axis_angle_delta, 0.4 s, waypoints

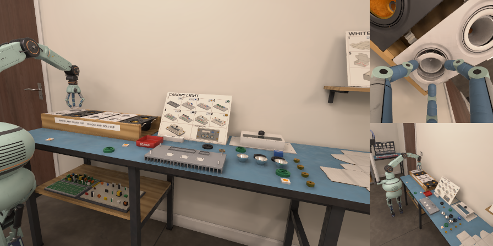R 104 -656 938, 1 0 -100, 92 40 1, 55, tips 0 -35 146, 30 18 146, -31 20 146. Base. Camera -1104 465 1150, 29 -93 -22, -95 -30 3

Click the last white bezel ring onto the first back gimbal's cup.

position: 0.2 -0.1 -1.8; gripper: 4.1; thumb: 0.0 0.9 -0.1; index: -0.8 -0.6 -0.2; middle: 0.9 -0.7 -0.2
